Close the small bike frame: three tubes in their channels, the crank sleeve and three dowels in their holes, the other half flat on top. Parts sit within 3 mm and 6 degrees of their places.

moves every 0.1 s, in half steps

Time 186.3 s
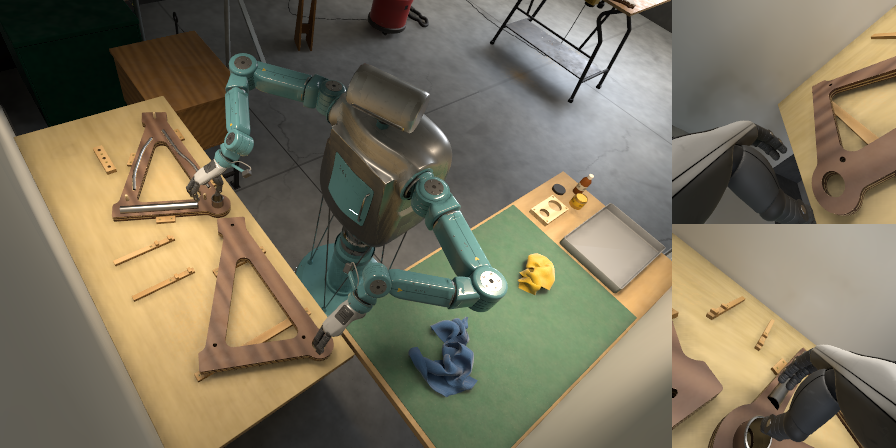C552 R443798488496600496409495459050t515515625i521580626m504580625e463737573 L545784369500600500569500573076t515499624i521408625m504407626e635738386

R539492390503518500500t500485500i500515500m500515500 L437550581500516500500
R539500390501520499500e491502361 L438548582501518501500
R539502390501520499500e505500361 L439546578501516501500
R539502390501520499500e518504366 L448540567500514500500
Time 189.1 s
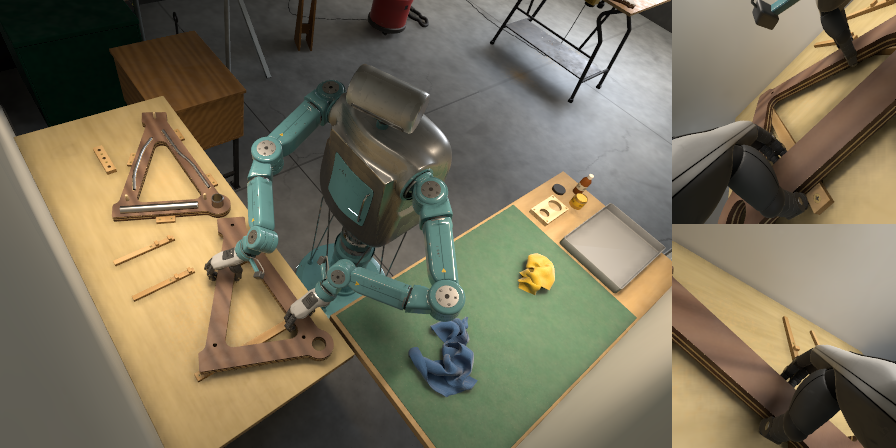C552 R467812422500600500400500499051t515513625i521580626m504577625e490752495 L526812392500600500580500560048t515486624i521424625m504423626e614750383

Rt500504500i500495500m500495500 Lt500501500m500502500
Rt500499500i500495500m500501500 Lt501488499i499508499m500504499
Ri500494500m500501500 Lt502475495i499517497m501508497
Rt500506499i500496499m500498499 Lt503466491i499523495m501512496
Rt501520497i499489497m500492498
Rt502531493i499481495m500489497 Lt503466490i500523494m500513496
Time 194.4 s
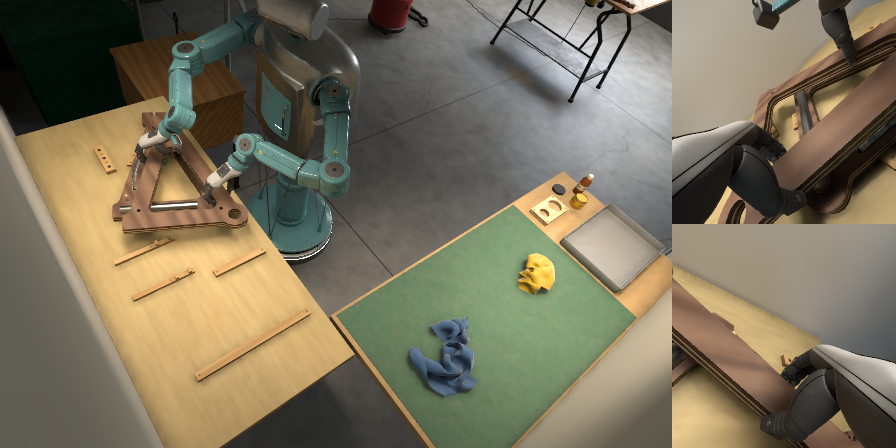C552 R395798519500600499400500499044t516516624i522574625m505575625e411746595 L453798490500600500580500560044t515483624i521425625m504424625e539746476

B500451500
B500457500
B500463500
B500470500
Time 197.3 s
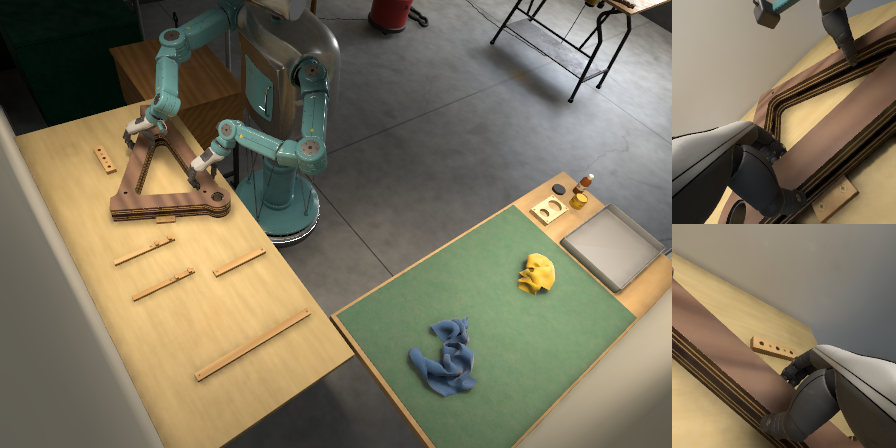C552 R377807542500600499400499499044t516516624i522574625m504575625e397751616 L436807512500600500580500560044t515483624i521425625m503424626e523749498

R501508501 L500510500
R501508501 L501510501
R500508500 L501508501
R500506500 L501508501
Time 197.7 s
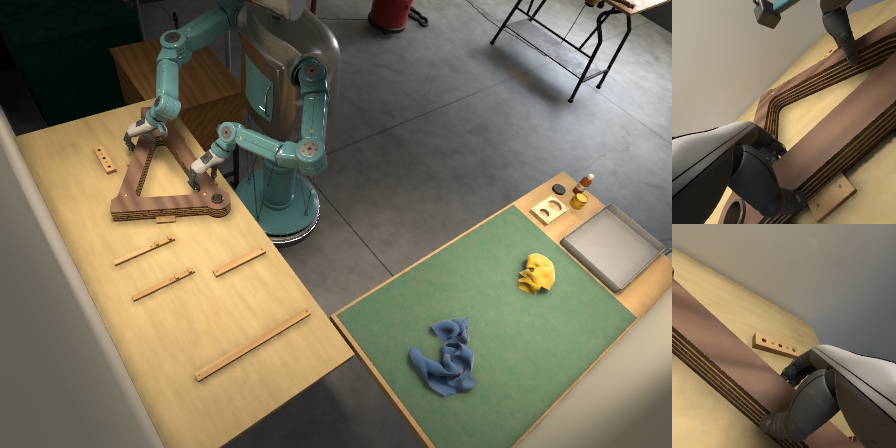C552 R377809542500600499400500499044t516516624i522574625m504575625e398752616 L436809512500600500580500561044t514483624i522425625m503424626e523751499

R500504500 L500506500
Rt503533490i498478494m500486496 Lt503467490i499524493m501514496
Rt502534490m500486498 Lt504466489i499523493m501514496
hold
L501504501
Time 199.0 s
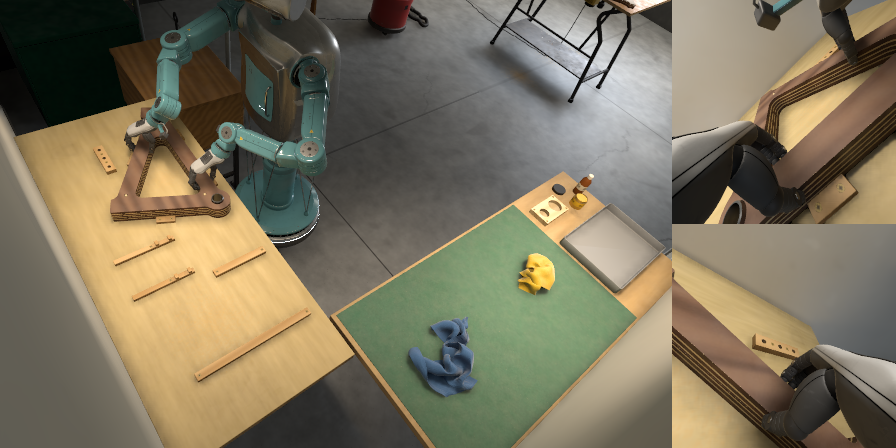C552 R377809542498600499400498498037t515519624i521570625m503571626e398752616 L436809512499600499580502560037t514481624i521429625m503428626e523751499

Lt504463488i499524492m501515495
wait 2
R500502500t503534490i499478493m501486495 L501502501t503466490i500522494m501513496
Rt501516497i499490498m501494498 Lt501484497i500510498m500506498
Rt500501500i500499500m500501500 Lt500499500i499500500m499500500
Rt500500499i500501500 Lt500501500i499500500m499500500
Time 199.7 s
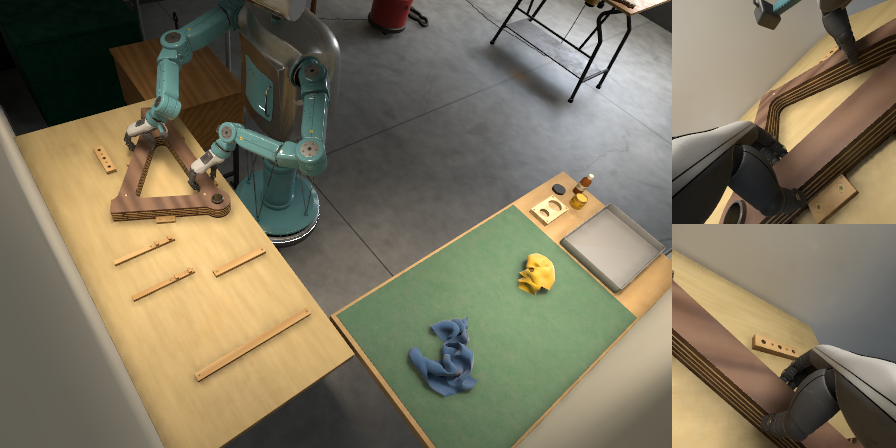C552 R377809542498600499400498498041t515516625i521571625m504572626e398752616 L436809512499600499580502561040t515483625i521428626m504427626e523751499

Rt500500499i500501500m500501500 Li500500499m500499500
Rt500500499i500501500m500501500 Lt500500499i500500499
Rt500499500i500502500m500503500 Lt500502499i500498499m501498499
Rt500495500i500508499m500509499 Lt501506500i500492500m501492499
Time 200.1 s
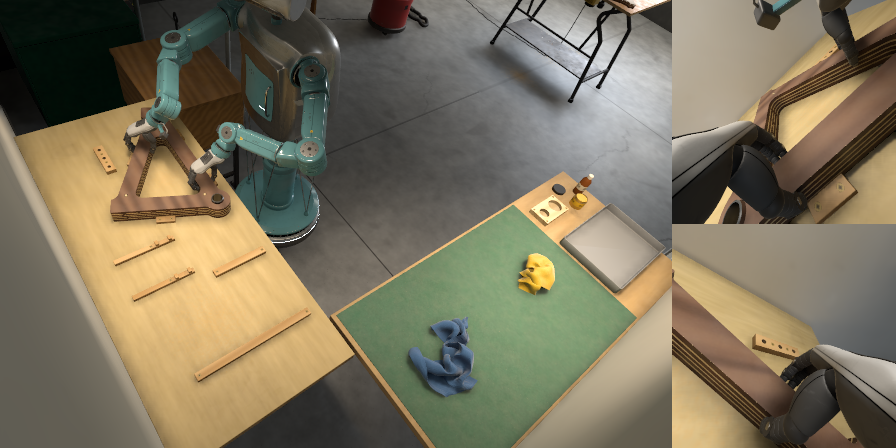C552 R377809542498600499400498498047t515513624i521575626m504575626e398752616 L436810512499600499580501561047t514486624i521424625m503424627e523751499

Rt500490500i500515499m500515498 Lt501511500i500486500m501486498
Rm501512499 Lt501509500i500487500
R500500500t500496500i500507500m501505500 Lt500504500i500494500m500494500
Ri500501500 Lm500500501
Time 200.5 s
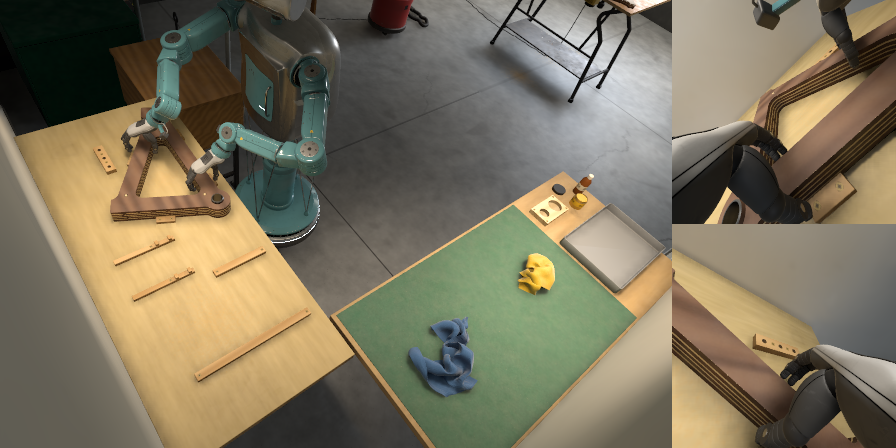C552 R377809542499600499400499498070t515504624i522589625m504589625e398752616 L436810512499600499580501561070t515495624i521411625m504411626e523751499

Rm500499500 Li500501500
Li500501500m500501500
hold
R500486500 L500486500501500499500
R501468501500502497500 L501466499
R506440503 L506438503
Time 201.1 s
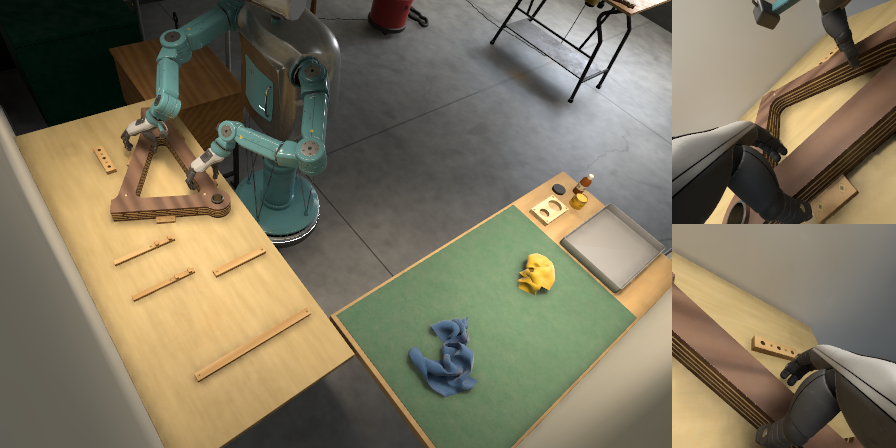C552 R377808542499600499400499498069t515505624i522589625m504588625e397751616 L436808512500600500580500560069t515495624i521411625m504411625e523750498

R511416508 L511414508
R526406520 L526406520
R541410532e476456518 L542410531
R551426537e479452518 L551426537
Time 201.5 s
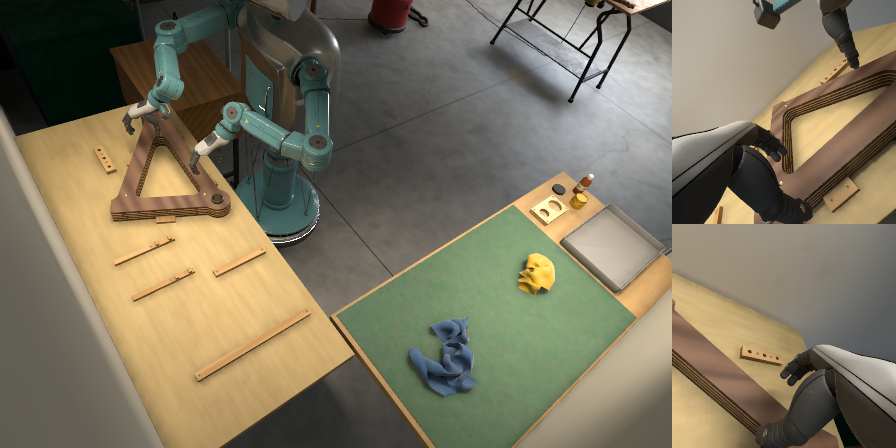C552 R381791545500600498400500499069t515505624i522589625m504588625e393743619 L440791515499600500580501560069t515495624i521411625m504411625e527743498

R548442534e483446517 L547444535
R533466524e492460509 L531466523
Re497480503 L513486510
hold
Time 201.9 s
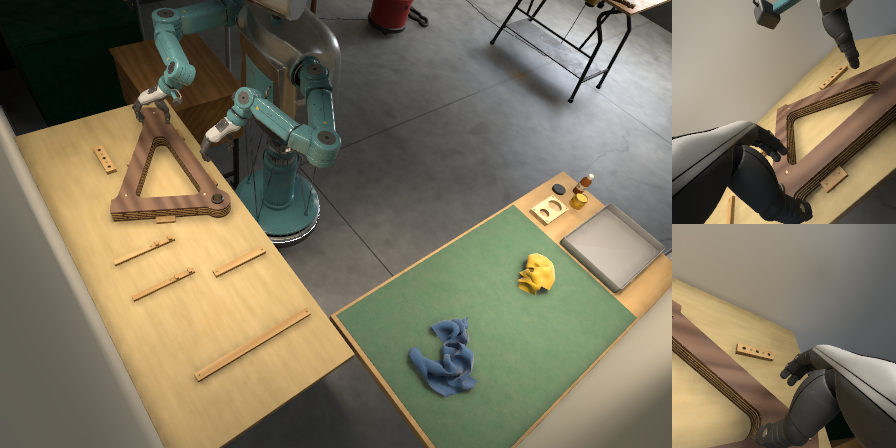C552 R390780551499600498400499499069t515505624i522589625m504588625e391735621 L448780521499600499580501561069t515495624i521411625m504411625e531739498

hold
R500500500
hold
hold
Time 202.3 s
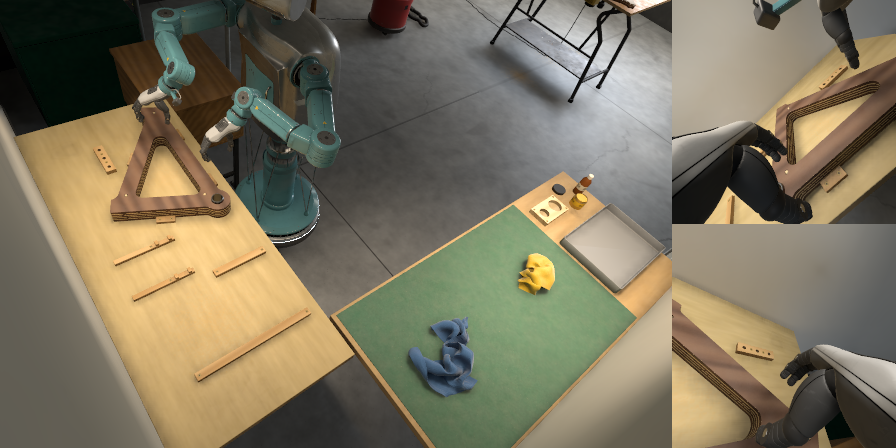C552 R389781551500600499400500499069t515505624i522589625m504588625e391735621 L448780521500600500580500561069t515495624i521411625m504411625e531739498

hold
hold
hold
hold
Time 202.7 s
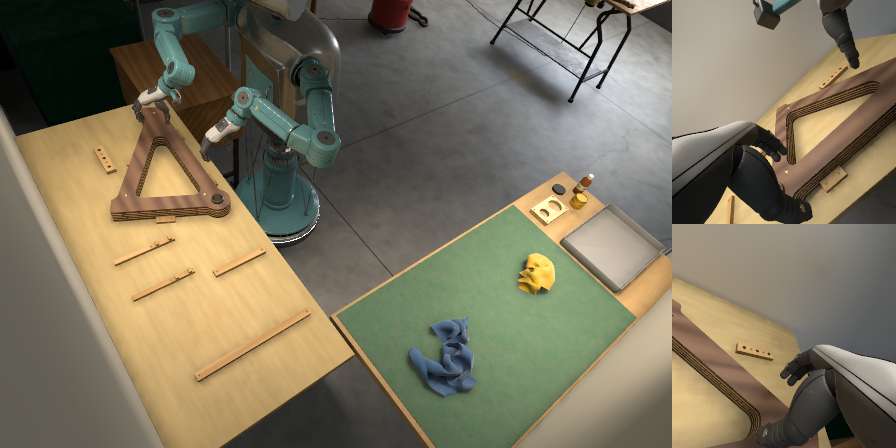C552 R389781551500600499400500499069t515505624i522589625m504588625e391735621 L448780521500600500580500561069t515495624i521411625m504411625e530739498

done
